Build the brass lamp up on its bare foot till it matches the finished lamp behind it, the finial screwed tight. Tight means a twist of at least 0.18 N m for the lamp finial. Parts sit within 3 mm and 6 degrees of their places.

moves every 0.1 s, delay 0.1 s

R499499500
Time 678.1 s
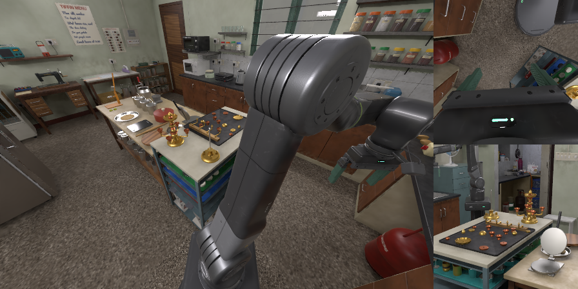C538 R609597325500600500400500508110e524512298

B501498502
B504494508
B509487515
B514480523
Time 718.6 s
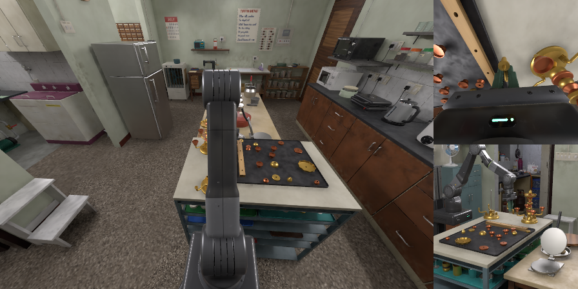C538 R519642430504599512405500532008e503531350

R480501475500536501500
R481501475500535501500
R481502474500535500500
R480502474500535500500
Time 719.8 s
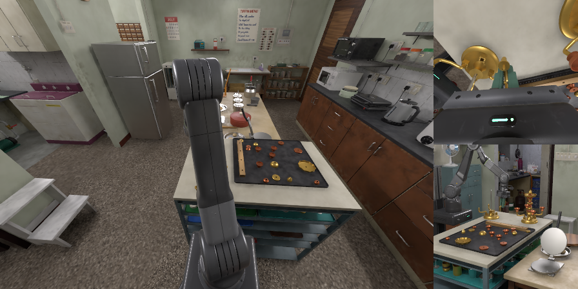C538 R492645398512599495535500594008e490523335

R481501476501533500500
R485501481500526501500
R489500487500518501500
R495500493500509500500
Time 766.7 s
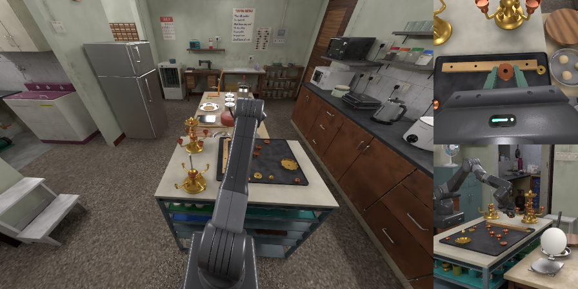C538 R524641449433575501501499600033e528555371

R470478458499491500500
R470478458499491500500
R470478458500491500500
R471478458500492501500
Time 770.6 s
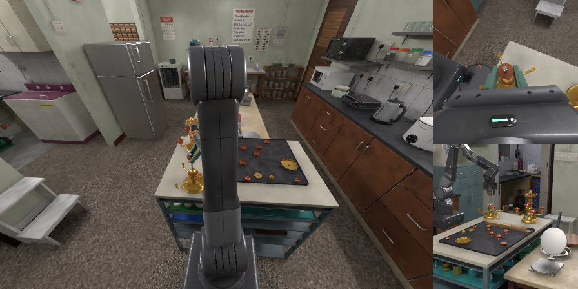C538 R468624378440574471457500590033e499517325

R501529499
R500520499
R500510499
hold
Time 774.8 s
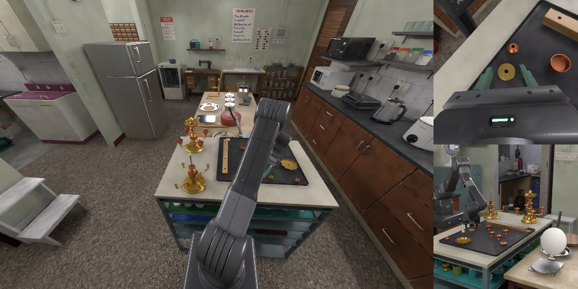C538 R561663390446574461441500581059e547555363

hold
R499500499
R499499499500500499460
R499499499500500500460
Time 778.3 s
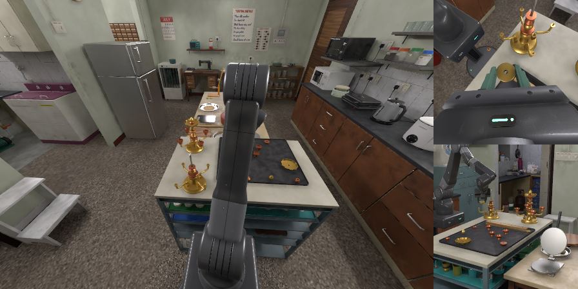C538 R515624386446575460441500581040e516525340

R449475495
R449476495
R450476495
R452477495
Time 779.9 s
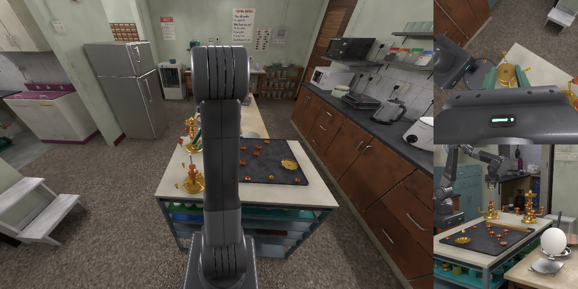C538 R476605383446574460441500581040e501517324

hold
R493501494
R486502489
R484502487
R486503488
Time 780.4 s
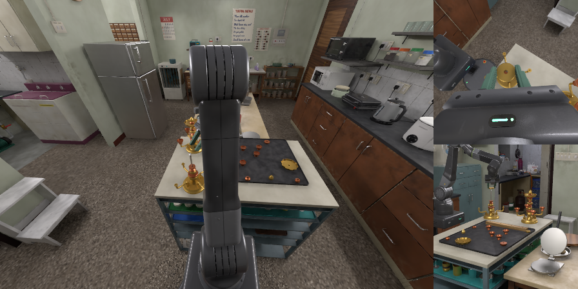C538 R473606381446574461441500581040e500516322

R491504492
R495505495
R499507498
R500510499
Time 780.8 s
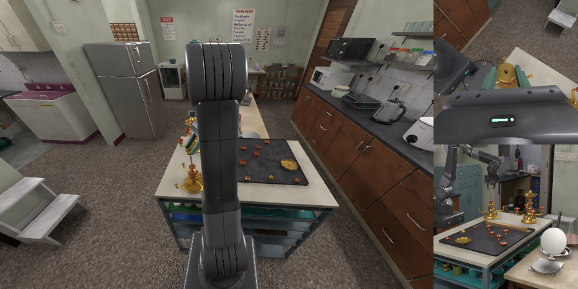C538 R468608377446574460441500581040e499516321

R501519499
R500529499
R500536499
R501538499
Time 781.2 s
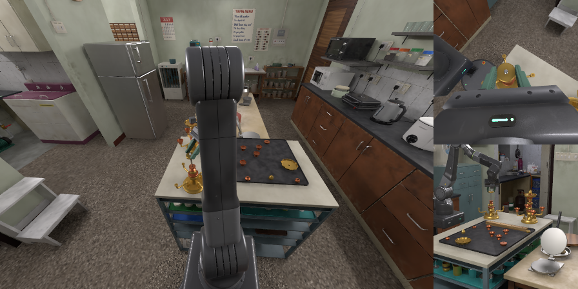C538 R468616377446574460441500581040e498517325

R501532499
R501523499
R501512499
hold
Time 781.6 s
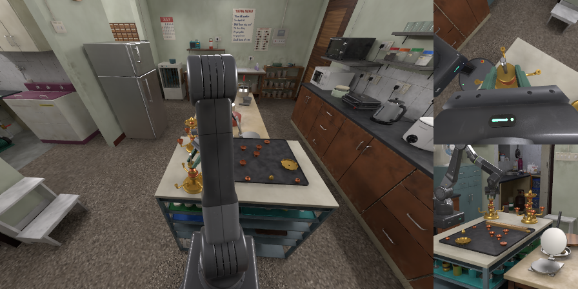C538 R468631377446574460441500581040e497521334

hold
R500500499500500499514
R500500499500500499511
hold
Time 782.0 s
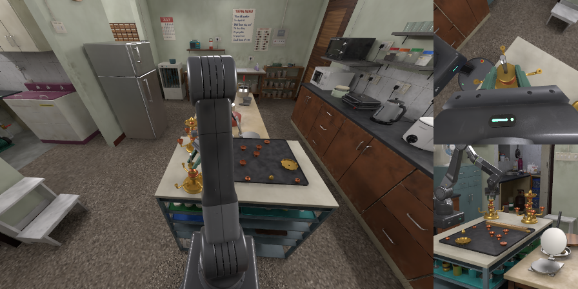C538 R468631378446574460441500581040e497521334

hold
hold
hold
R502497500
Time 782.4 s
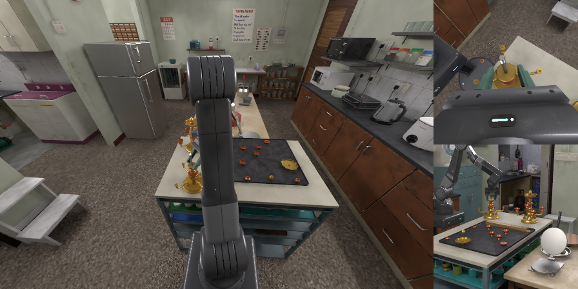C538 R468631377446574460441500581051e497521334

R509487505
R519477511
R532476513500498501500
R543482511500495501500
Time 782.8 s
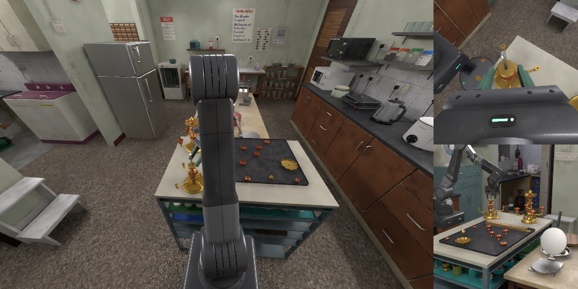C538 R471628379446575460441500581051e499521333

R549494507500491500500
R551506502500489499500
R552512499500488500500
R553513498500488500495
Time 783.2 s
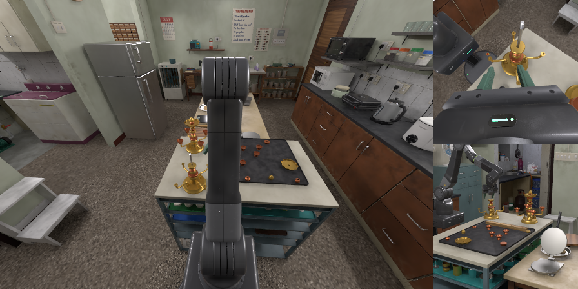C538 R492623384451574455432500574051e505523337

R553514498500488500500
R552514498500488499500
R552513499500488499500
R552513499500488500500
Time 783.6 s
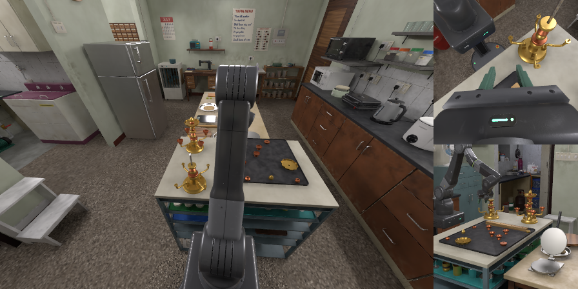C538 R515629383459574447421500561046e513528345

R553514499500488500500
R553514498500488499500
R553514498500488499500
R552514499501487499500
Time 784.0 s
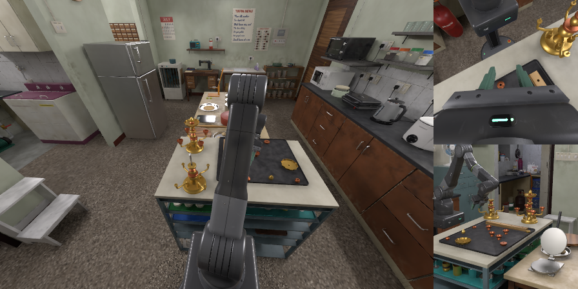C538 R538635383469574441411500546046e522535352

R553514500500487499500
R552513500500488500496
R552514499500488500500
R553514499501488499500
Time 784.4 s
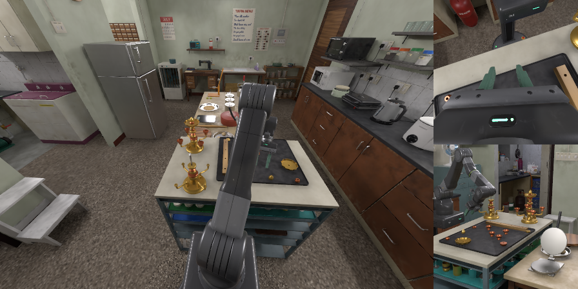C538 R562640383479574436405499530046e532542358

R553514500500488499500
R552513500500487499500
R552514500500487499500
R552513500501488499500
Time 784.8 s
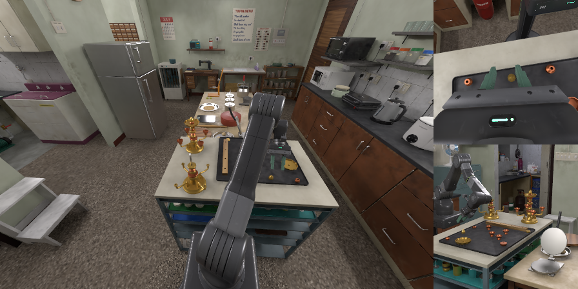C538 R585646383491574433401500513042e542551362

R552513500501488500500
R549513501500488500500
R538511501500490499500
R525507500500493499500
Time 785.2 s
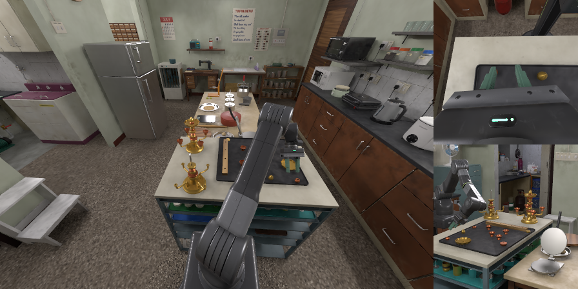C538 R607652383502574433400499496042e552561364

R512503500
hold
hold
hold
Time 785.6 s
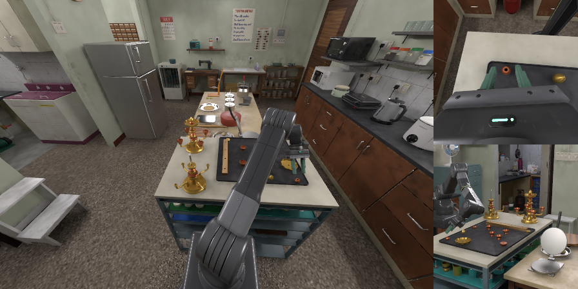C538 R614654383506574433400500490042e555565365

R499499499
hold
R498498499
hold
hold
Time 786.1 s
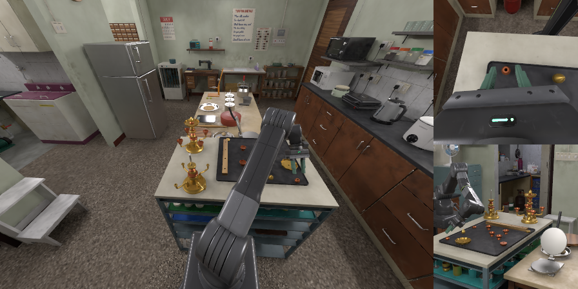C538 R614654383507574433401500490042e555564365

hold
R501515494
R502529490
R502529489
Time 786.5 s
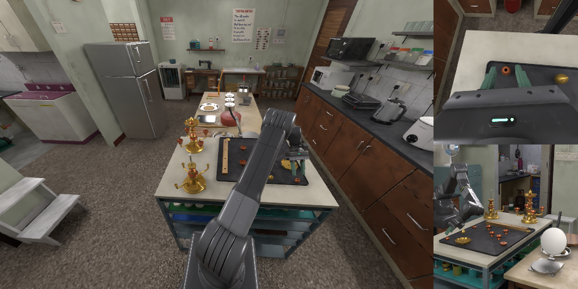C538 R615658382507574433401500490042e556565365

R500520492
R499510495
hold
hold
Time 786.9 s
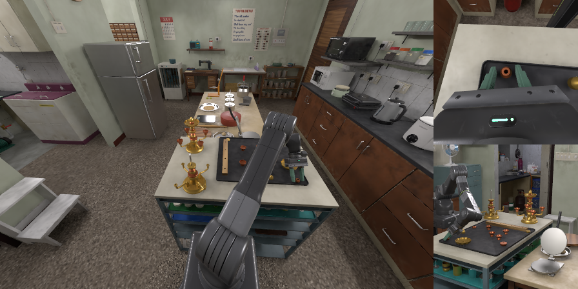C538 R615666379507574433401500490042e558569366

R499499499501500500460
R499499499501500500460
R499499499500500500460
hold
hold
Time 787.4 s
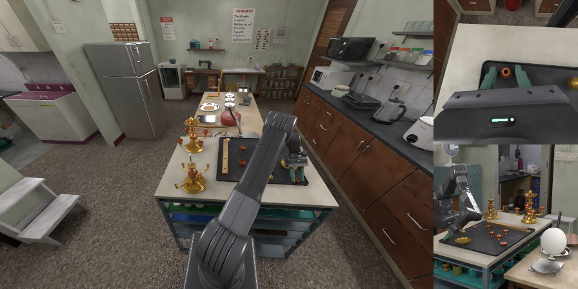C538 R615666379507575434401500490042e558569366

R499499500500500500475
hold
hold
hold
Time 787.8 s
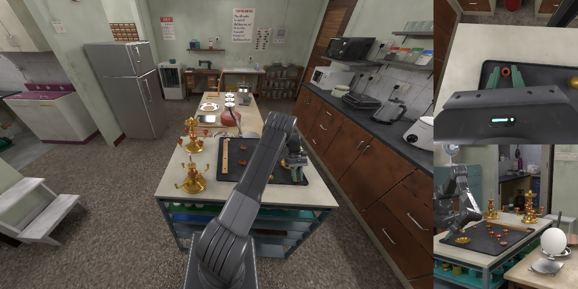C538 R615666379506574433401500490024e558569366

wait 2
R499481499
R498463499
R492452498501498499500
R485451498500496500500
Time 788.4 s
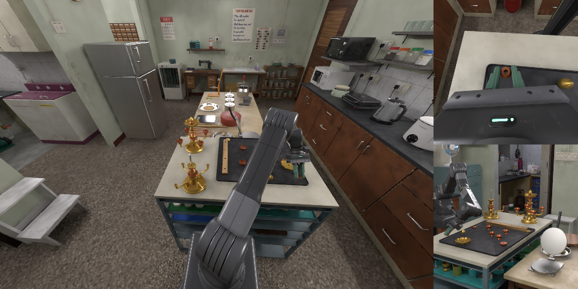C538 R614656379507575434401500490024e556564364

R472457498500493500500
R460467498499490500500
R452474498499487500500
R450479498500487500500
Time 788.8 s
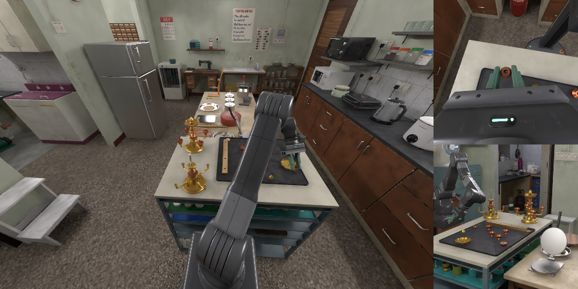C538 R601639379516574435403500477024e545548358

R450480498500487500500
R450480498500487500500
R450480498500487500500
R450480498500487500500
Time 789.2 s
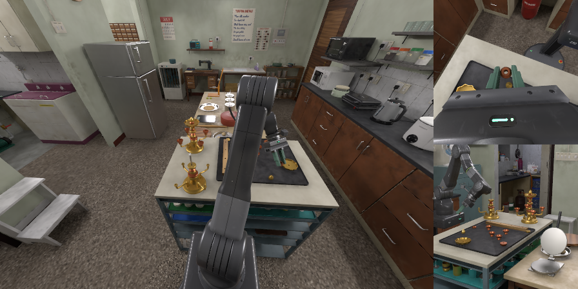C538 R580631379529574440410501457024e528535351

R450480498500487501500
R450480498500487501500
R451480498500487500500
R450480498500487500500
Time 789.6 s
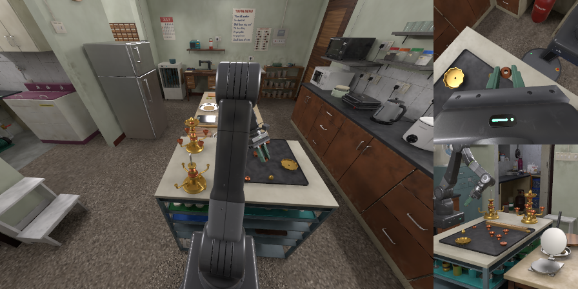C538 R558623378541574447420501440024e513525341

R450480499500488501500
R450480499500488501500
R450480499499487500500
R450480499500487500500
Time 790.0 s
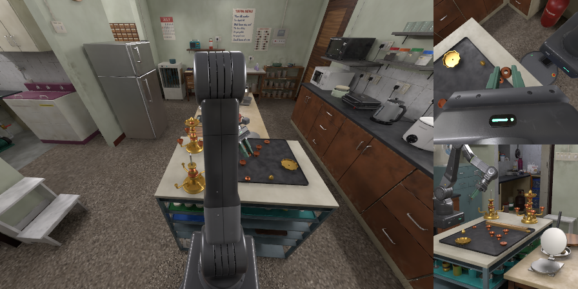C538 R537614378550574456434501425024e501519330

R450481499500487500500
R450481499500487501500
R449482499499487501500
R449484499499487500500
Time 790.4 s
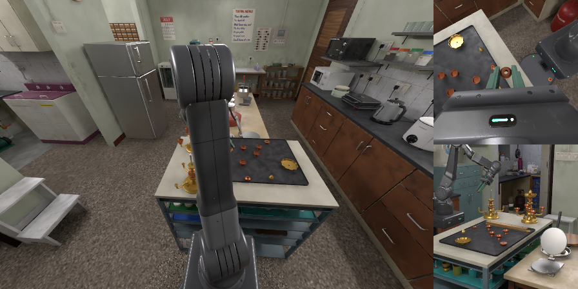C538 R515606378558574467451501413024e493516320

R448488500500487500500
R447492500500487501500
R446497500500487501500
R446501500500486500500
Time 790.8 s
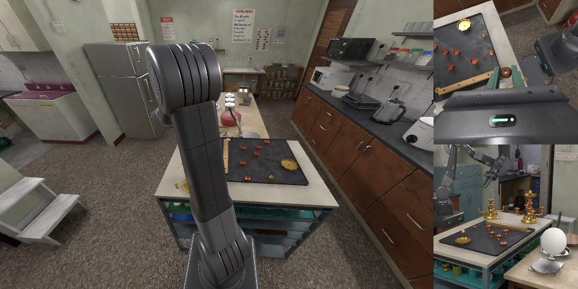C538 R492601378564574480469500405024e487515315

R447506501500486500500
R450509501500488501500
R460508501500491501500
R473506500500493501500
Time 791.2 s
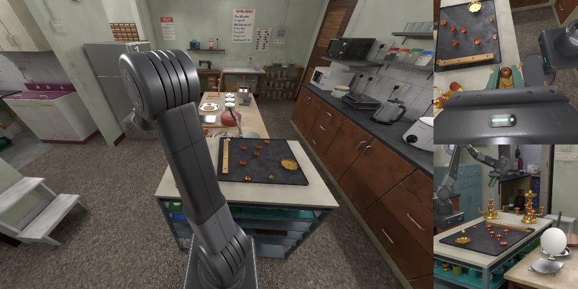C538 R470604378567574493488501401024e477518316

R486503500
hold
hold
hold
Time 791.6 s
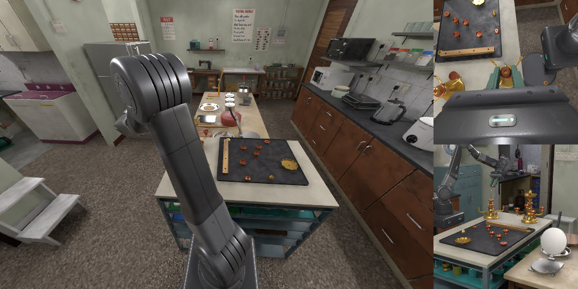C538 R464605379567574496493501400024e473519316

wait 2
R502500500
R503500500
R503500500
hold
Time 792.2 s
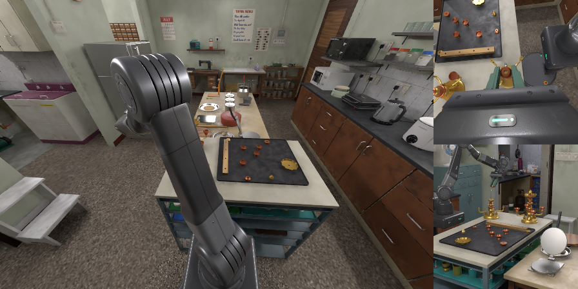C538 R465605379567574495493501400024e473519316

hold
R508501498
R514502498
R516502498
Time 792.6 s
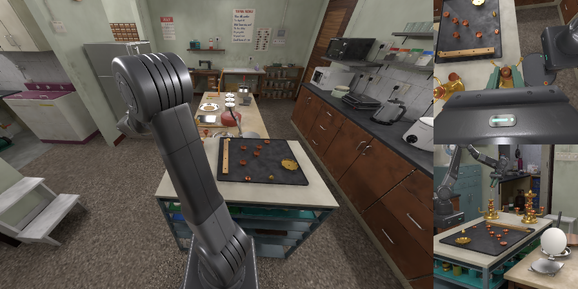C538 R467606379567574495493500400024e474519316

R514503498
R509504499
R505505499
R503507499
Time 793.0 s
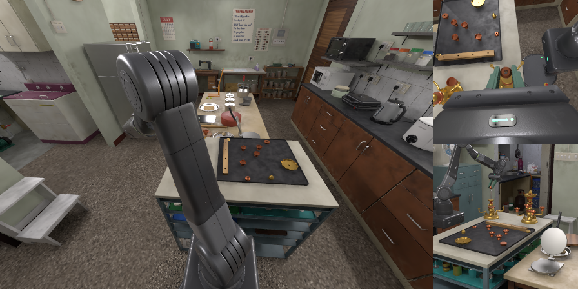C538 R471608378567574495493501400024e476518315

R502510499
R501517500
R501525500
R501532499
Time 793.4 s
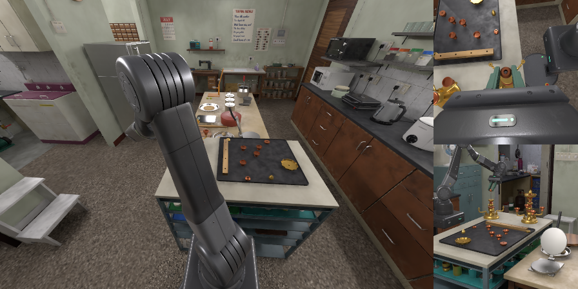C538 R472614378567574495493501400024e475519317

R501534499
R501529499
R501520499
R501510499
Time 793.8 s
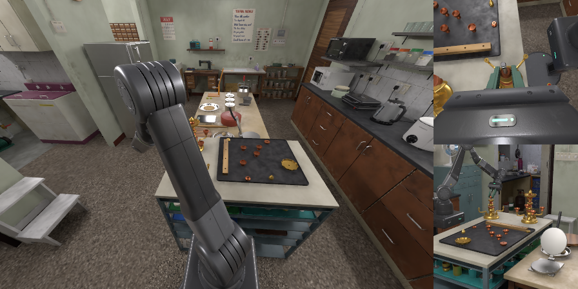C538 R472627378567574495493500400024e469522323

hold
hold
R501501500500500500514
hold
hold
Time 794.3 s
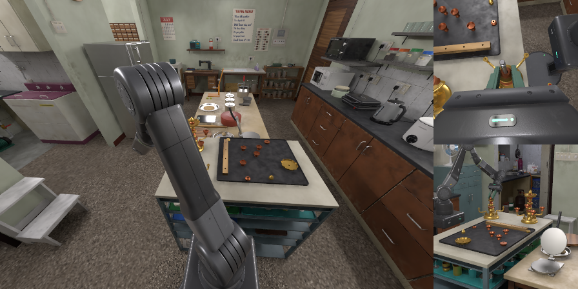C538 R472629378567574495493501400024e468523324

hold
hold
R501499499
R499497499
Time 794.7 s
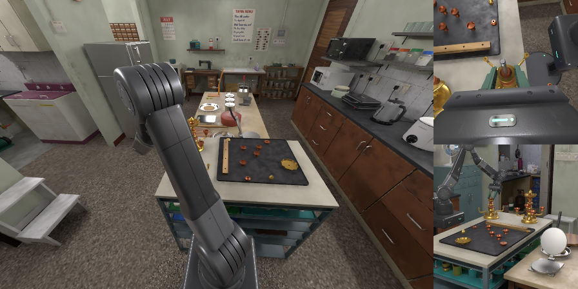C538 R472629378567574495493500400038e468524324

R490486500
R482476504500499500504
R487478518500494500500
R499488534500490500500
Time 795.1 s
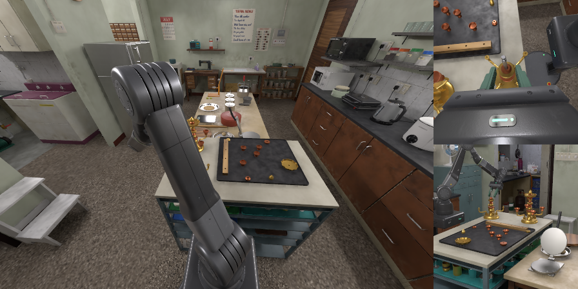C538 R467624379567574496493500400042e468523322

R514501543500488500500
R525511545500487500500
R529515545500486500500
R530516544500486500500
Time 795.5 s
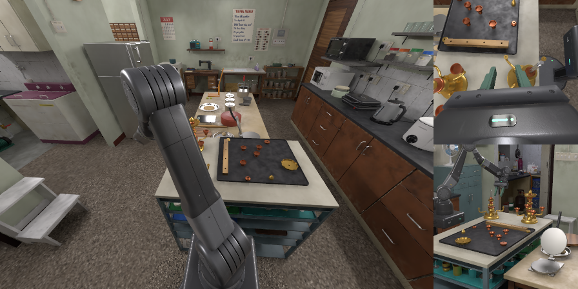C538 R471623396567574507510500401042e469525329

R529516544501486500500
R529517545501486500500
R528516545501486500500
R528516544500486501505
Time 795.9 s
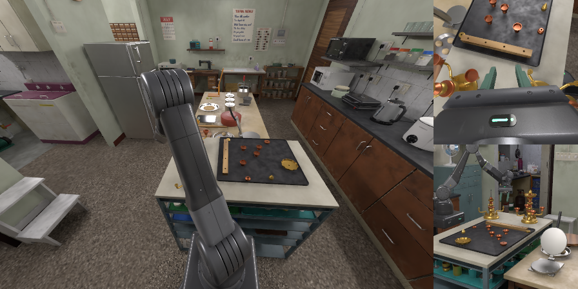C538 R484630416564574520530499405042e472529339

R529516544500486501500
R529516544501486500500
R528516544501486500500
R527516544501486500500
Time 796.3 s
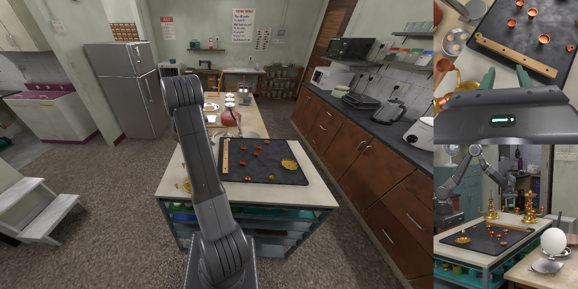C538 R495638435559574532548499412047e478535350

R528516544501486500500
R528516543501486500500
R527516543501486501500
R527516543501486501500
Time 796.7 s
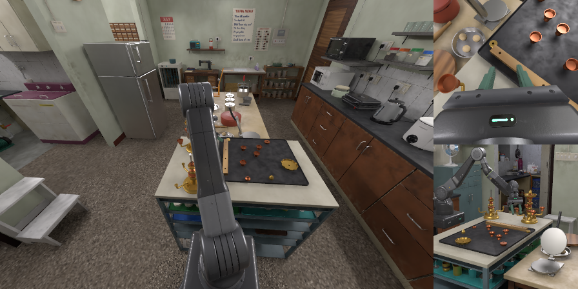C538 R507645455551574543565499424047e486542361

R527516543501486500500
R525515541501487500500
R520511532500490500500
R514507522500493500500
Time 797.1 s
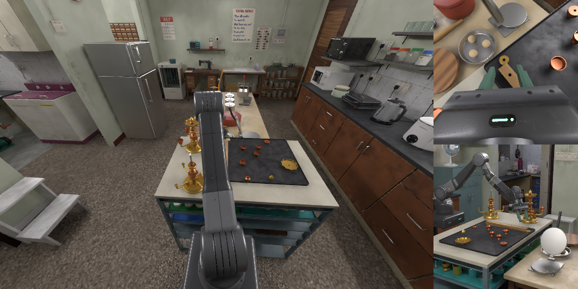C538 R518652473542574553579500438047e494552371

R507503511501496500500
hold
hold
hold
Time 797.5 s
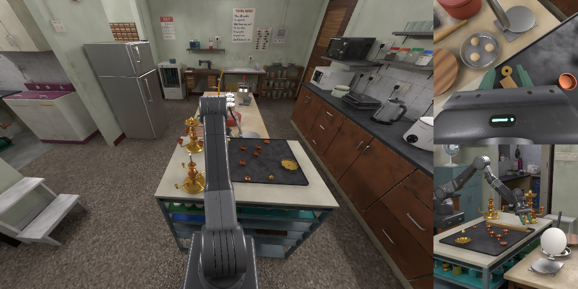C538 R522654479538574555583499444047e497556374

hold
hold
hold
R499499498
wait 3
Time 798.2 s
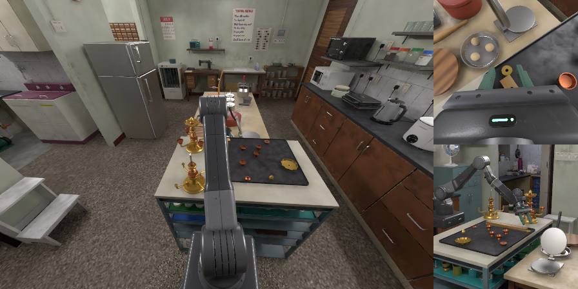C538 R522654479538574555583500444047e497556374

R504515503
R506529507
R506530507
R504519505
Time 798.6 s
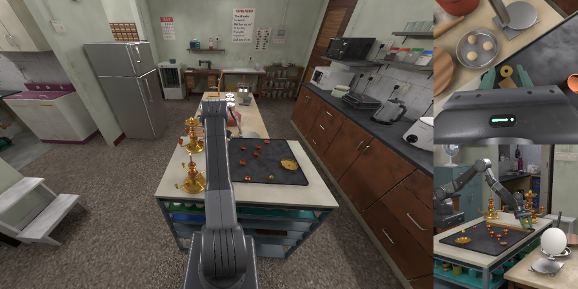C538 R523662481538574555583499444047e498560377

R503509501
R501503500
hold
R500499499500499501460
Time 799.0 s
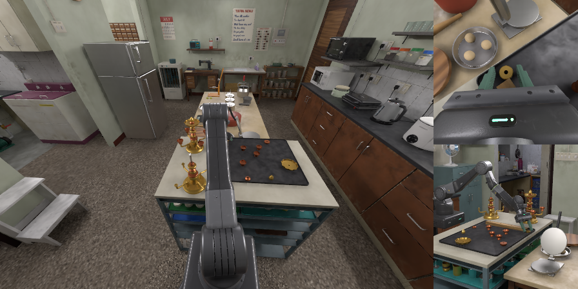C538 R524666482538574555583500444047e499565380

R500499499500499501460
R501499499500500500460
R500499499
R500499499500500500470
